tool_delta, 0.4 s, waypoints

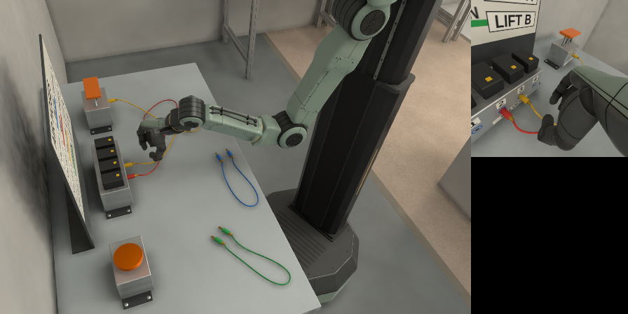R -227 936 856, -23 95 -21, -62 2 78, 13, tips 22 34 129, 23 79 130, 8 52 89, -14 49 79. Base. Camera 1013, 4 74 67, 100 -5 0

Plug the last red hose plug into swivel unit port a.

R452550492515502455501t500499500i500500501m500500499r500500500 B500500500
